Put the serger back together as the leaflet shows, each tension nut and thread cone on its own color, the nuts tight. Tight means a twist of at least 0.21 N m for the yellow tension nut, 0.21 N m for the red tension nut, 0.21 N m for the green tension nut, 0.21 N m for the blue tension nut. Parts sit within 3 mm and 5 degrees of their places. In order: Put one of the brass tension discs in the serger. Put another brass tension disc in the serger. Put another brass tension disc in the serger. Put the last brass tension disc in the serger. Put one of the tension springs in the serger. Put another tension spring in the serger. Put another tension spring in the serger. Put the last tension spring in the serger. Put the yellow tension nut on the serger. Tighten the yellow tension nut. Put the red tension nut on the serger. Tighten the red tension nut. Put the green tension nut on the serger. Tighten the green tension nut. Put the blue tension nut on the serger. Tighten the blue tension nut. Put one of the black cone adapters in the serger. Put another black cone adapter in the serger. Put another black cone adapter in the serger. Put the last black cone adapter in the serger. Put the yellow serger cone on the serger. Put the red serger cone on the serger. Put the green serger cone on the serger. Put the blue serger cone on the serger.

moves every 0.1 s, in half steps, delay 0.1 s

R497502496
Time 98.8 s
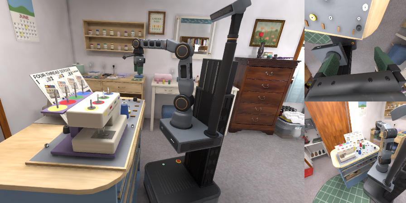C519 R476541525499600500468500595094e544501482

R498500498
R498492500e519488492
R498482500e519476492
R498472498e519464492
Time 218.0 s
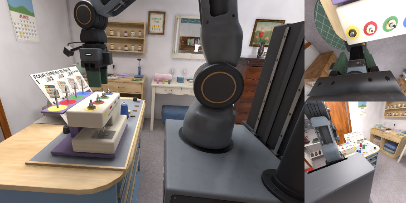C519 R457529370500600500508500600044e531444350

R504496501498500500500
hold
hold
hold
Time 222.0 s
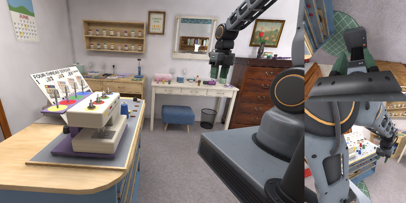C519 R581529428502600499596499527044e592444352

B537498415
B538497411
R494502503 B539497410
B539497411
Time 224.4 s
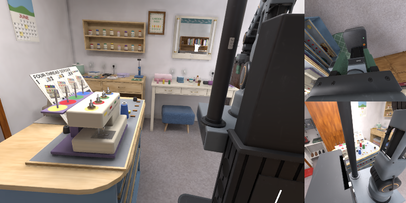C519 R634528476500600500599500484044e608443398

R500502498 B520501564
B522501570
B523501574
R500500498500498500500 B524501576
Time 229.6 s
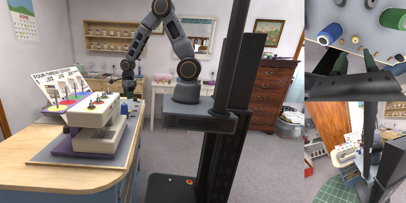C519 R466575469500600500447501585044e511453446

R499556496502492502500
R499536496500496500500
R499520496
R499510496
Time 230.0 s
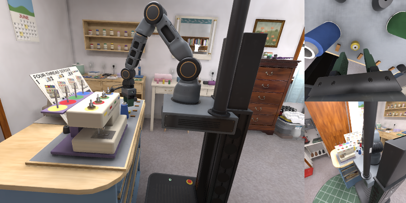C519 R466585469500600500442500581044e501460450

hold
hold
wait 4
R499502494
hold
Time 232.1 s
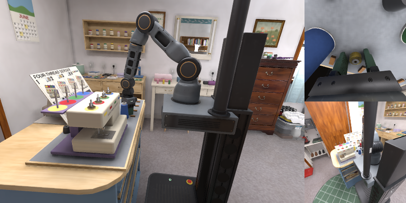C519 R465599468500600500442500582044e492470453

R499504496500500500472
hold
hold
hold
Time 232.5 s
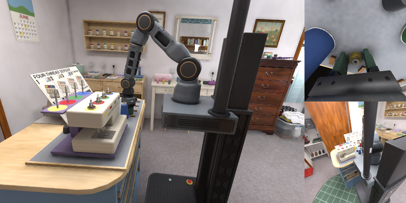C519 R465599468499600500442500582042e492470453

hold
hold
hold
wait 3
R499488496
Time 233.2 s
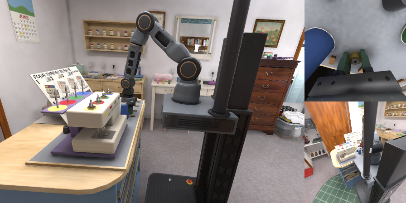C519 R465599468499600500442500582028e492470453

R499466496
R499442494502498500500
R498424490502496500500
R495410483502492498500
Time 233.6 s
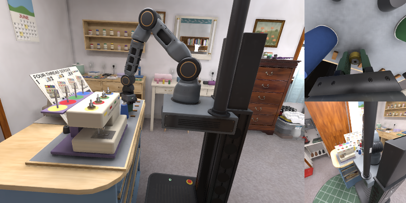C519 R465590468499600500442499581028e499462450

R495402472500488498500
R493400463500484498500
R491406451500482498500
R487412439500480498500
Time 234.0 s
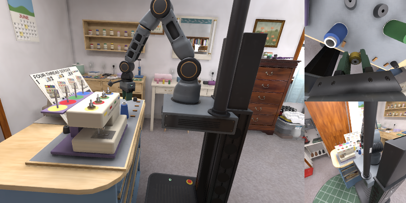C519 R465571464499600501435499576028e511453443

R485418430500480500500
R485426419500482500500
R484434414500482498500
R482444406500480498500
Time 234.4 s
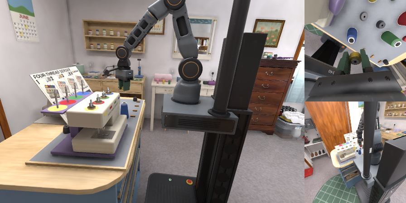C519 R462552448499600501425499566028e525446434

R479452400500480498500
R478460396500482498500
R478466396498482500500
R480474394498480500500
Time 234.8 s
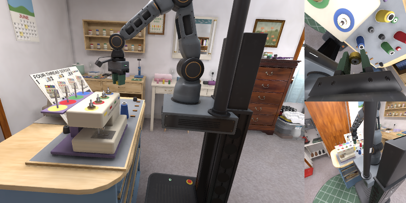C519 R459541428500600501416499555028e527445429

R480478396500482498500
R478480392500482498500
R478482392500482500500
R479486390500480500500
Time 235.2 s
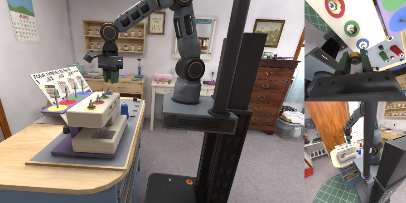C519 R455535407500600501409499542028e523447423

R477488390498482500500
R477494390498482498500
R477498390500484498500
R479510400500488500500
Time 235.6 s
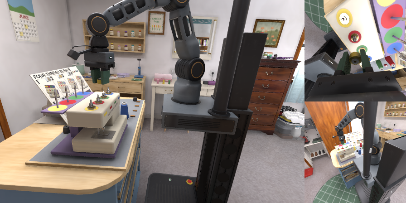C519 R451532384500600501405500530028e516452414

R482520418
R488532447498496500500
R493538473
R496532489
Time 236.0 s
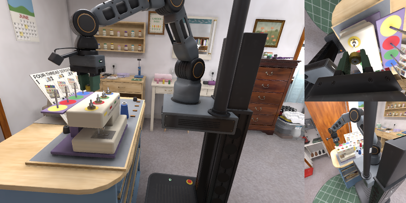C519 R449537370500600501403500525028e511457407

R497520494
R497512496
hold
hold
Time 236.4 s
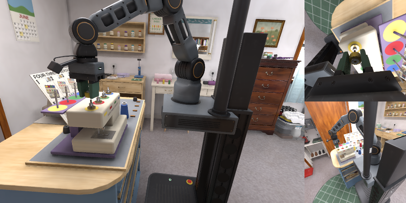C519 R449540369500600500403500525028e510457406

hold
hold
hold
R495502497
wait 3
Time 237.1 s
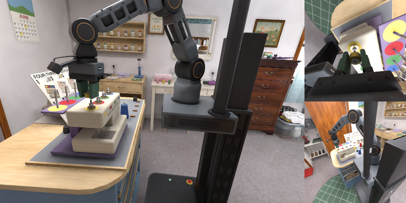C519 R448540369500600500403500525028e510457406

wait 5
R500508498
R504514497
R503516495
R499512496
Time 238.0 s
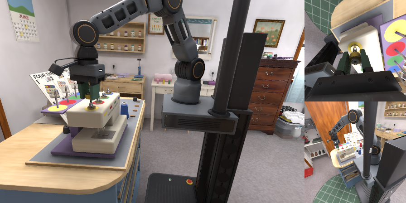C519 R449542369500600500403500525028e510457406

R497512496
R498510498
R497508496
hold
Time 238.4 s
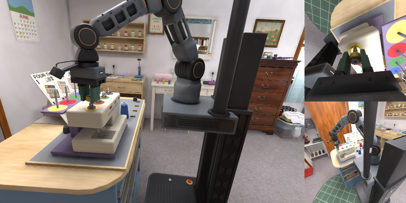C519 R449544370500600500403500525028e510458406

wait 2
R497506496
R497510496
R497512496
R497508496500508500500
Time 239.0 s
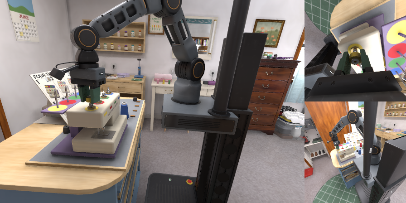C519 R449545370500600500403500525028e509458406

R497504496500544500500
R497504496500584500500
R497504496500604500500
R497504496500608500500
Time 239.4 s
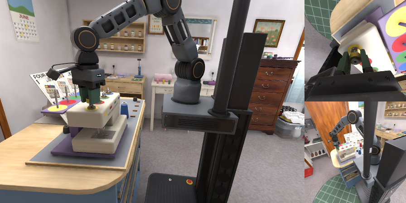C519 R449545370500600500421500562028e509458406

R497506496500608500500
R497506496500610500500
R497504496500608502500
R497504496502608502500
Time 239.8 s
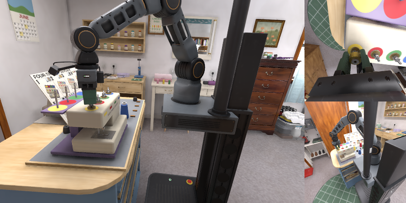C519 R449545370500600500489500599028e509458406

R497504496500608500500
R499504496500610500500
R499506496500610500500
R499506496500608500500
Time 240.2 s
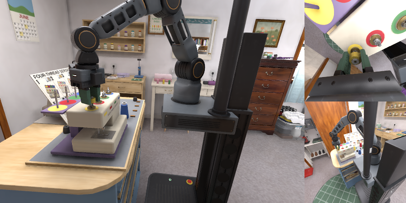C519 R449545370500600500563500578028e509458406

R499504494500608500500
R499504494500610500500
R499504494500610500500
R499504494500610500500
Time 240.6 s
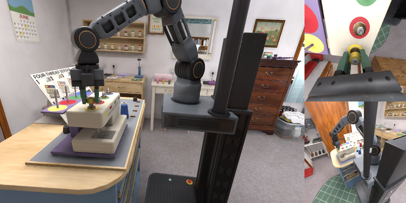C519 R449545370500600500599500510028e509458406

R497504494500608502500
R497504494500602502510
R497504494500570500509
R497504494500532500500
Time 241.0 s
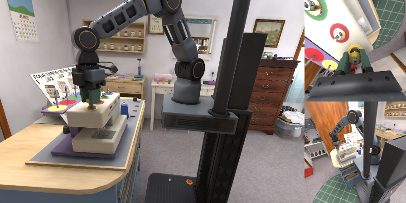C519 R449545370500600500580500440028e509458406

R497504494500510500500
hold
hold
hold
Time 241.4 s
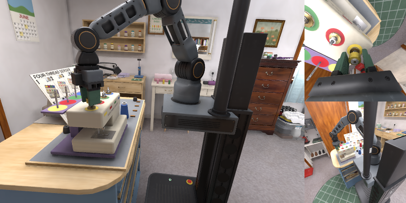C519 R449546370500600500575500433037e509458406

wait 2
R497502496502454500500
R497502496502408500500
R497504496500388500500
R497504496500386498500
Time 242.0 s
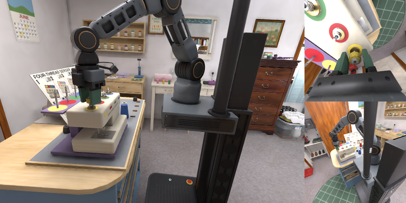C519 R449545370500600501595500470037e509458406

R497502496500386498500
R497502496500388500500
R498502498500386500500
R498502498500386498500
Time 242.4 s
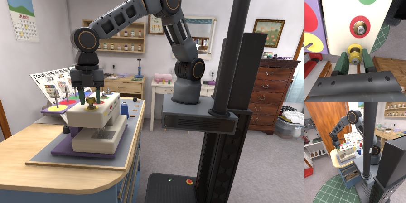C519 R449546370500600500591500541037e509458406

R497502496500386498500
R497502496500386500500
R497502496500386500500
R497502496502386498500
